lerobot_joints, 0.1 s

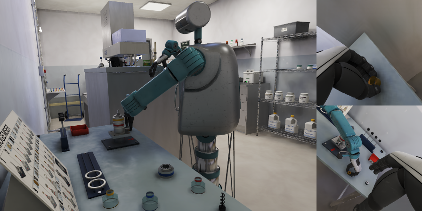R joints 67 69 -24 137 100 -89 21, 332 -228 348, 0 0 -100, 70 71 0, 96, tips 15 -12 123, 21 106 124, 4 106 125. L joints 58 10 -77 80 39 -54 26, 493 -62 17, 0 0 -100, -70 71 0, 15, tips 15 -31 125, 24 -62 126, 6 -61 126. Torso joints 365. Base. Camera -109 1109 393, 32 -93 -18, -95 -32 -3
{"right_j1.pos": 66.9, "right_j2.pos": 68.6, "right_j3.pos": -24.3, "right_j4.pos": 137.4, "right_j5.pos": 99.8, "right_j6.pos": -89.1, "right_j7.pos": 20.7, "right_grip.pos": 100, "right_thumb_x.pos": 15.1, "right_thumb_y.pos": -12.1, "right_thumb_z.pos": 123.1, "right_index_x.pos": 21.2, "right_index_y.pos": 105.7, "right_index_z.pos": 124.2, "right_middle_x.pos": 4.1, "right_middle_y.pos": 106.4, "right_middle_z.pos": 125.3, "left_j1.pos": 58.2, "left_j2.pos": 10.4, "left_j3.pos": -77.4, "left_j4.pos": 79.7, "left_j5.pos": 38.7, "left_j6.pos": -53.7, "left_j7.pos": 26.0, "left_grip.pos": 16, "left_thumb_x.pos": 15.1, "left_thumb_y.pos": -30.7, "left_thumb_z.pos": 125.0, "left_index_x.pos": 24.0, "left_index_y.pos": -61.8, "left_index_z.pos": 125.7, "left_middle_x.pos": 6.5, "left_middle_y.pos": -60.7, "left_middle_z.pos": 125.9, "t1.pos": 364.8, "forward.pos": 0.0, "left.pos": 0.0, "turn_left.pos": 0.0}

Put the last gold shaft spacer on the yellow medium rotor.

{"right_j1.pos": 66.9, "right_j2.pos": 68.6, "right_j3.pos": -24.3, "right_j4.pos": 137.4, "right_j5.pos": 99.8, "right_j6.pos": -89.2, "right_j7.pos": 20.7, "right_grip.pos": 100, "right_thumb_x.pos": 15.0, "right_thumb_y.pos": -12.0, "right_thumb_z.pos": 123.1, "right_index_x.pos": 21.2, "right_index_y.pos": 105.6, "right_index_z.pos": 124.3, "right_middle_x.pos": 4.0, "right_middle_y.pos": 106.3, "right_middle_z.pos": 125.3, "left_j1.pos": 58.2, "left_j2.pos": 10.4, "left_j3.pos": -77.4, "left_j4.pos": 79.8, "left_j5.pos": 38.7, "left_j6.pos": -53.7, "left_j7.pos": 26.0, "left_grip.pos": 2, "left_thumb_x.pos": 15.6, "left_thumb_y.pos": -35.5, "left_thumb_z.pos": 122.9, "left_index_x.pos": 23.0, "left_index_y.pos": -58.3, "left_index_z.pos": 124.7, "left_middle_x.pos": 6.5, "left_middle_y.pos": -59.2, "left_middle_z.pos": 124.3, "t1.pos": 364.7, "forward.pos": 0.0, "left.pos": 0.0, "turn_left.pos": 0.0}
